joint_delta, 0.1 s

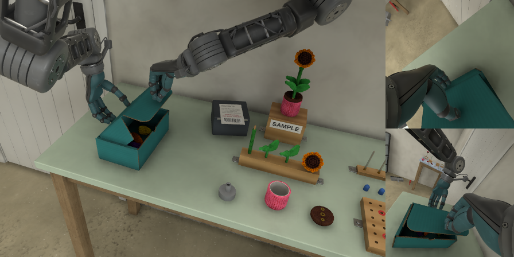R joints 32 24 -102 108 -22 -66 89, 285 72 977, 14 16 -98, 90 40 19, 0, tips 15 42 125, 21 52 125, 4 50 124, -13 51 122. L joints 11 21 -32 76 36 -84 72, 385 168 888, -53 -56 -64, -36 -53 77, 65, tips 15 -7 124, 21 -88 125, 4 -87 126, -12 -88 121. Torso joints 629. Base. Camera -440 314 1452, 71 -35 -61, -40 -91 5

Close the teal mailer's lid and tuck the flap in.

R497497500492496504503500t501505499i500498499m500500500 L497499499504498500504500t500501500i500499500m500500500r500500501 B500500500
